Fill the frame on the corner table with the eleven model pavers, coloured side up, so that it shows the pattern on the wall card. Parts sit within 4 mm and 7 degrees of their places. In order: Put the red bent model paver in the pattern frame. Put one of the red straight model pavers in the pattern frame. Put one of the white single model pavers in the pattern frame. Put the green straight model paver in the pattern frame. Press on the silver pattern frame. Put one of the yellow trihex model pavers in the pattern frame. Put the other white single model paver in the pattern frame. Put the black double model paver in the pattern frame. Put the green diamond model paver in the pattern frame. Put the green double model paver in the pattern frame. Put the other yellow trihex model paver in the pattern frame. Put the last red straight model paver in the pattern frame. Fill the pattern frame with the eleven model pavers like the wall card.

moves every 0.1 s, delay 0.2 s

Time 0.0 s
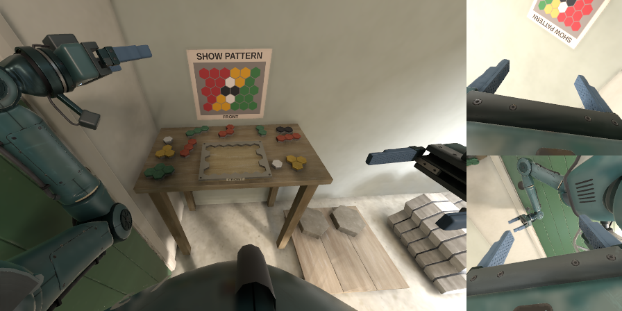C543 R562553285400507494505488401110e633566217 L448528350547507588415532543110e431598292 E505542

hold
R500498500 L500498500
R500492500e500491500 L500491500e500491500
R500483500e500482500 L500483500e500483499
R500476500e500476500 L500476500e500476500
R500473500e500476501 L500473500e498474503
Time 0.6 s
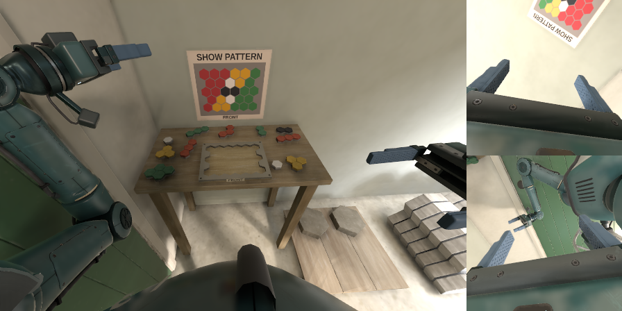C544 R562553285400507494505488401110e633567217 L448527350547507588415532543110e431598292 E505542

R500473500e500477501 L500474500e498474503
R500477500e500478500 L500477500e499477501
R500478500e500478500 L500478500e500478500
R500479500e500478500 L500478500e500479500
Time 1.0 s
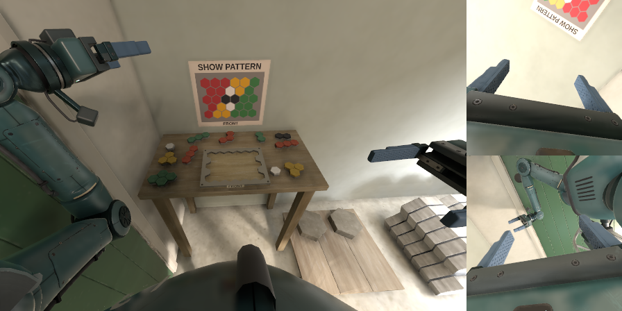C543 R562552285400507494505488401110e633566217 L448526350547507588415532543110e430597293 E505542

R500481500e500479499 L500481500e501481498
R500487500e499482499 L500487500e503486495
hold
hold
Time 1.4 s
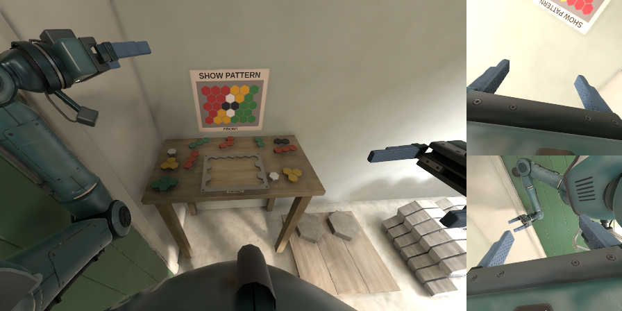C543 R562552286400507494505488401110e633566217 L448527350547507588415532543110e430597293 E505542

hold
hold
hold
R500501502497502502500 L502499498497500498500e496497501
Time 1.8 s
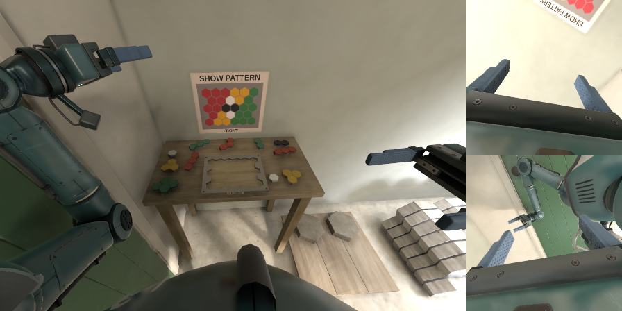C543 R562554286400507494505488401110e633566217 L448528350547507588415532543110e431598292 E505542

R500503505493505503500 L504499496494499496500e492495502
R500505507489508506500 L506500493492498494500e488493503
R501507509487510508500 L508502492489497493500e485492504
R501507509486510509500 L509504492488497492500e484491503
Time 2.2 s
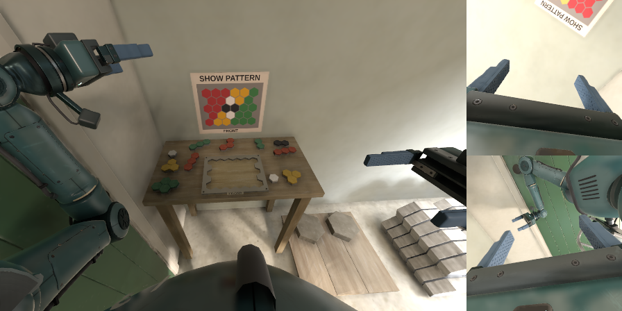C543 R562555287400504498501482402110e632567216 L449528348547510588416537540110e429597292 E505542

R501507509485510509500 L507506493488496492500e484492501
R500506508485510510500 L506509494488495492500e485494499
R500506508486510511500 L505510496488494492500e485494498
R500506508486510511500 L504511496488494491500e486495498
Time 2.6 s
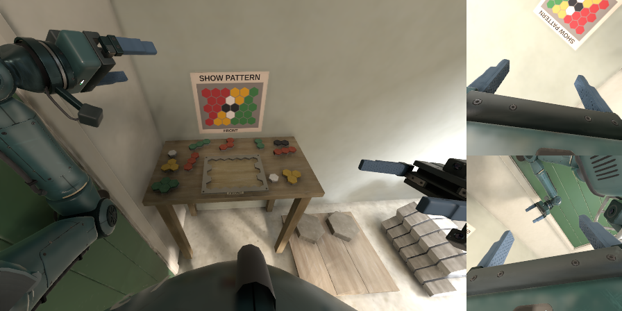C543 R562557291401492513491461408110e629572211 L452530345544520588420552528110e423594293 E505542

R501506508486510512500 L503513497489493491500e486496497
R501505508486509512500 L503514497489493492500e486496497
R501505508486509512500 L502514498489493492500e486495496
R500505508486509512500 L498513498490492492500e484494495
